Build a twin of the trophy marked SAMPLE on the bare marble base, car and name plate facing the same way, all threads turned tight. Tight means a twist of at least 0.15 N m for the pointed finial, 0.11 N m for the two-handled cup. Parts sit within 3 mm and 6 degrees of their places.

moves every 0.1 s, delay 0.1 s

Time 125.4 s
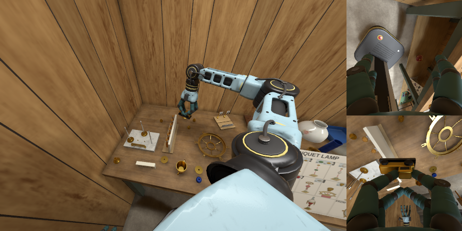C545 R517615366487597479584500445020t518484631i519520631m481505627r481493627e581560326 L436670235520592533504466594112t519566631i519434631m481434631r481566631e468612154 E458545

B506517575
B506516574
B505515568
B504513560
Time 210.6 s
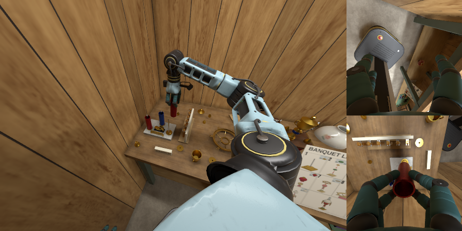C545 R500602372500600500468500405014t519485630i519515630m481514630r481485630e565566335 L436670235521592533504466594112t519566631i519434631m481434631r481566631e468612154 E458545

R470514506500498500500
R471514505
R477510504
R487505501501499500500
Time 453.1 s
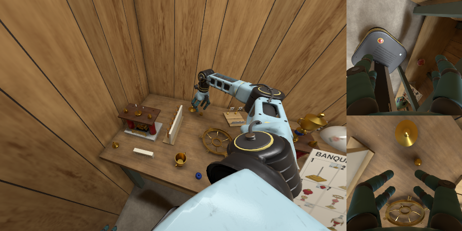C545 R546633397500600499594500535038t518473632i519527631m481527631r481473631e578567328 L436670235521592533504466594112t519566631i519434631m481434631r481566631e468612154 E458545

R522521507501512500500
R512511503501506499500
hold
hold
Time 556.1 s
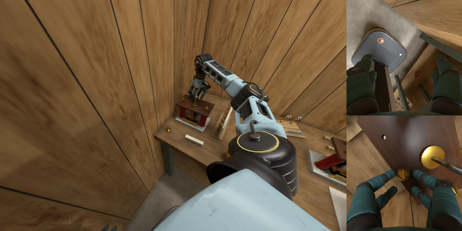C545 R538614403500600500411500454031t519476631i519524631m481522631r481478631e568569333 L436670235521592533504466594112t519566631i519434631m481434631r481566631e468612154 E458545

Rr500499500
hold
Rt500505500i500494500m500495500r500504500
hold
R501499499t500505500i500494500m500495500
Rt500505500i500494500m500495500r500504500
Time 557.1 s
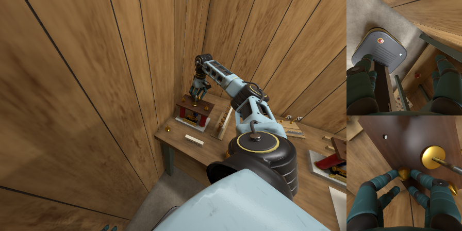C545 R538614403500600500411500454022t519480631i519519632m481515631r481484631e568569333 L436670235521592533504466594112t519566631i519434631m481434631r481566631e468612154 E458545

Rm500497500r500505500
Rt500504499i500493498m500495498r500504499
Rt500511496i500482493m500486493r500513494
Rt500517493i500473487m500478487r500521488
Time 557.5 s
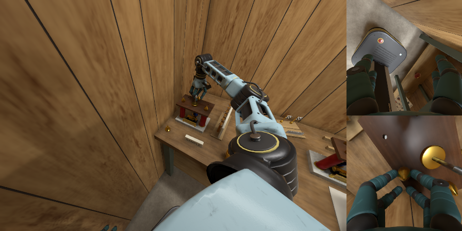C545 R538614403500600500411500454021t519481631i519518632m481510631r481489631e568569333 L436670235521592533504466594112t519566631i519434631m481434631r481566631e468612154 E458545

Rt500517493i500471486m500480488r500520488
Rt500517493i500471486m500481489r500519489
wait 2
R501499499500507500500i500472486
R502499499500514500500
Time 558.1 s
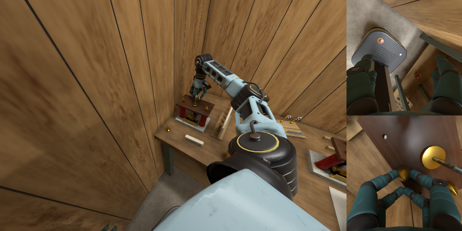C545 R538615403499600500411499454017t519483630i519516631m481504628r481494628e569569333 L436670235521592533504466594112t519566631i519434631m481434631r481566631e468612154 E458545

R503499500500520500500
R503498500500521500500
R502498499500515500500
hold
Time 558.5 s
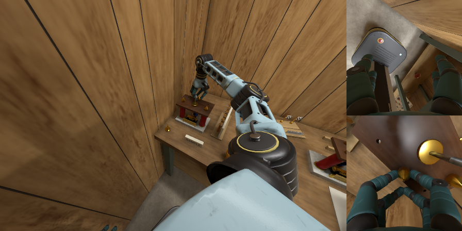C545 R539615403499600500404499474017t519483630i519516631m481504628r481494628e568569333 L436670235521592533504466594112t519566631i519434631m481434631r481566631e468612154 E458545

hold
hold
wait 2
R501499499500508499500
R503499499500515499500
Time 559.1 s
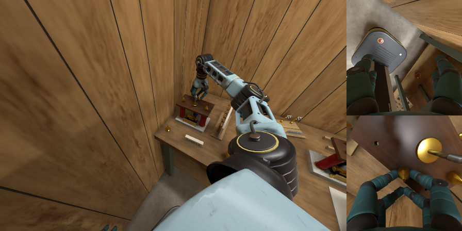C545 R539615403499600500403499478017t519483630i519516631m481504628r481494628e569569333 L436670235521592533504466594112t519566631i519434631m481434631r481566631e468612154 E458545

R504498499500521500500
R504498499500521500500
R503498499500516500500
hold
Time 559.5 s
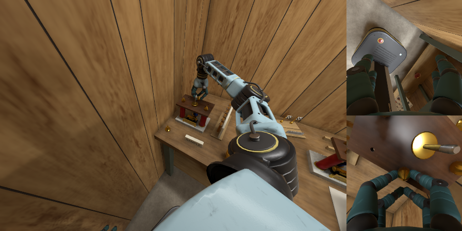C545 R540615403499600500400499499017t518483630i519516631m481504628r481494628e569569333 L436670235521592533504466594112t519566631i519434631m481434631r481566631e468612154 E458545

hold
hold
hold
R501499499500505500500
R501499499500509500500
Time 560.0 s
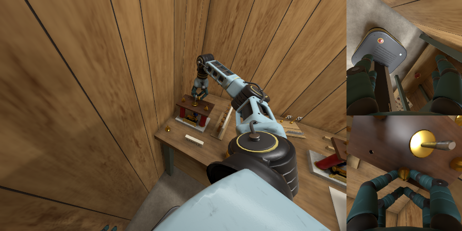C545 R540615403499600500400499504017t518483630i519516631m481504628r481494628e569569333 L436670235521592533504466594112t519566631i519434631m481434631r481566631e468612154 E458545

R502498498500512500500
R502498498500512500500
R501498498500509500500
hold
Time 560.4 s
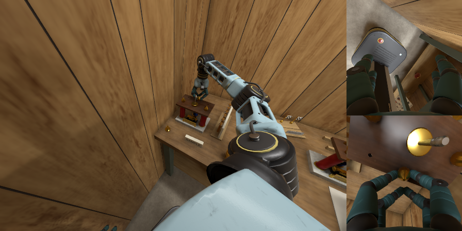C545 R541615403499600500401499514017t518483630i519516631m481504628r481494628e569569333 L436670235521592533504466594112t519566631i519434631m481434631r481566631e468612154 E458545

hold
hold
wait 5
R501498498500506499500
R501498498500510499500
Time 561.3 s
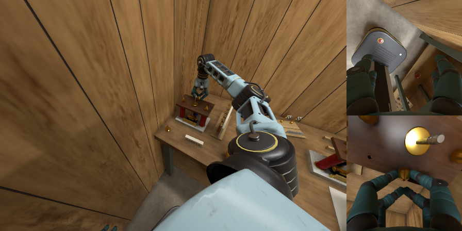C545 R541615403499600500402499518017t518483630i519516631m481504628r481494628e569569332 L436670235521592533504466594112t519566631i519434631m481434631r481566631e468612154 E458545

R501498498500510500500i499472485
Ri499472485
Ri499472485
Ri499472486
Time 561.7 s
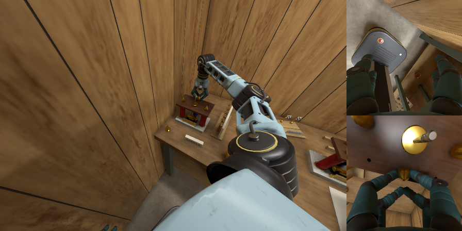C545 R541615403499600500404499527017t518483630i519516631m481504628r481494628e570569332 L436670235521592533504466594112t519566631i519434631m481434631r481566631e468612154 E458545

Ri499472486
Ri498472486
R500498498500503499500i498472485
R501498498500508499500i498472485
R502498498500510500500i498472486
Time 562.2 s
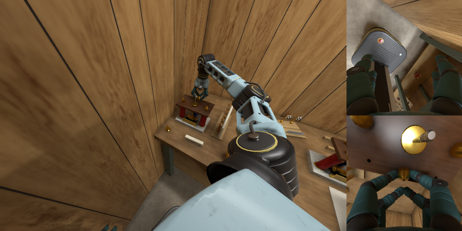C545 R541615403500600500404500529017t518483630i519516631m481504628r481494628e570569332 L436670235521592533504466594112t519566631i519434631m481434631r481566631e468612154 E458545

Ri498472486
Ri498472486
Ri498472485
Ri498472485
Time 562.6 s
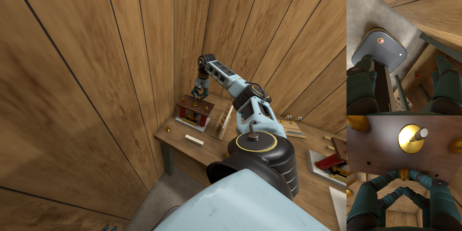C545 R542615403499600500407499536017t518483630i519516631m481504628r481494628e570569332 L436670235521592533504466594112t519566631i519434631m481434631r481566631e468612154 E458545

Ri498472485
Ri498472485
R501498498500505500500i498472485
R501498498500509500500i498472485
R501498498500509499500i498472485
Ri498472485
R500498498500503500500i498472485
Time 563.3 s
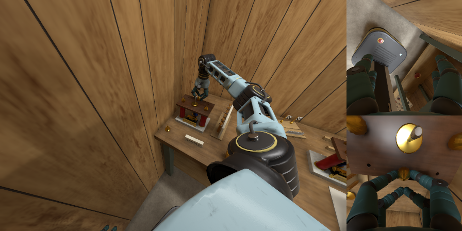C545 R542615403499600500409500542017t518483630i519516631m481504628r481494628e570569332 L436670235521592533504466594112t519566631i519434631m481434631r481566631e468612154 E458545

Ri497472485
Ri497472486
Ri497472485
Rt500509497i499485494m500490495r500510495
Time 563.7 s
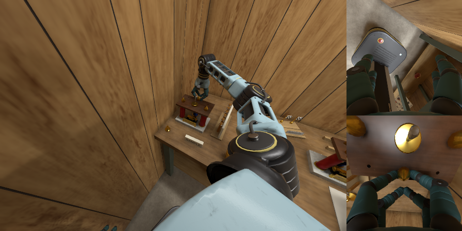C545 R542615403499600500410500543017t518483630i519516631m481504628r481493628e570569332 L436670235521592533504466594112t519566631i519434631m481434631r481566631e468612154 E458545

Rt501500500i500500499m500499500r500499500
Rt500498500i500502500m500502500r500498500
R500498498t500496500i500504500m500504500r500496500
Rt500493500i500506500m500514501r500489501
Rt500492500i500506500m500515502r500488501
Rt501498500i500504500m500513502r500489502
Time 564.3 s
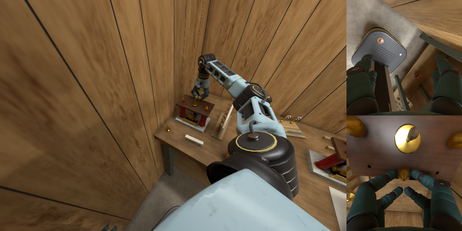C545 R542614403499600500410500544026t518478631i519521631m481509629r481488629e570569332 L436670235521592533504466594112t519566631i519434631m481434631r481566631e468612154 E458545

Ri500501500m500508501r500493501
R500495499m500505501
R500489499
R500478499
